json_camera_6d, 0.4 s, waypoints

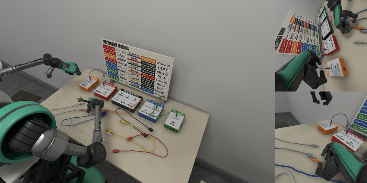R -360 123 1144, -48 66 58, -10 -70 70, 11, tips 17 28 107, 18 66 108, 7 44 74, -10 40 66, -22 40 59. L -458 -125 1181, 5 29 95, -99 -7 8, 10, tips 18 -29 106, 17 -65 108, 6 -43 74, -10 -40 66, -21 -39 60. Base. Camera 917, -1 -71 -70
{"right": {"position": [-0.360, 0.123, 1.144], "rotation": [-0.871, -0.277, -0.405, -0.103, -0.703, 0.704], "gripper": 0.011, "thumb": [0.017, 0.028, 0.107], "index": [0.018, 0.066, 0.108], "middle": [0.007, 0.044, 0.074], "ring": [-0.010, 0.040, 0.066], "little": [-0.022, 0.040, 0.059]}, "left": {"position": [-0.458, -0.125, 1.181], "rotation": [-0.089, 0.954, -0.288, -0.995, -0.070, 0.077], "gripper": 0.010, "thumb": [0.018, -0.029, 0.106], "index": [0.017, -0.065, 0.108], "middle": [0.006, -0.043, 0.074], "ring": [-0.010, -0.040, 0.066], "little": [-0.021, -0.039, 0.060]}, "base": [0.000, 0.000, 0.000]}

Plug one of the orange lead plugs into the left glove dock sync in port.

{"right": {"position": [-0.381, 0.145, 1.164], "rotation": [-0.868, -0.267, -0.420, -0.126, -0.699, 0.704], "gripper": 0.011, "thumb": [0.017, 0.029, 0.106], "index": [0.018, 0.066, 0.108], "middle": [0.007, 0.044, 0.074], "ring": [-0.010, 0.040, 0.066], "little": [-0.021, 0.040, 0.058]}, "left": {"position": [-0.458, -0.125, 1.181], "rotation": [-0.089, 0.953, -0.288, -0.995, -0.070, 0.077], "gripper": 0.010, "thumb": [0.018, -0.029, 0.106], "index": [0.017, -0.065, 0.108], "middle": [0.006, -0.043, 0.074], "ring": [-0.010, -0.040, 0.066], "little": [-0.021, -0.039, 0.060]}, "base": [0.000, 0.000, 0.000]}
